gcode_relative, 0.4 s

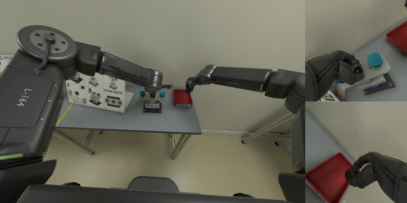R 646 -211 101, 0 0 -100, 99 15 0, 27, tips 12 18 104, 20 57 105, 6 58 106, -9 36 47, -18 35 43. L 559 24 123, 0 0 -100, -97 -23 0, 17, tips 17 -24 104, 23 -53 105, 4 -55 105, -8 -35 48, -18 -35 43. Base. Head 3 49. Camera 133 2 553, 66 3 -75, 5 -100 0

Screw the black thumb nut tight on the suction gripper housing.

T1 G91 G1 X0.0 Y0.0 Z0.0 A0.0 B0.0 C0.0 S12.4
T2 G91 G1 X-0.3 Y-0.5 Z0.0 A-0.2 B-0.1 C-8.5 S2.1
T2 M100 (thumb) -1.1 0.3 0.8
T2 M100 (ring) -0.5 -0.9 -1.2
T2 M100 (little) -0.3 -0.8 -1.1
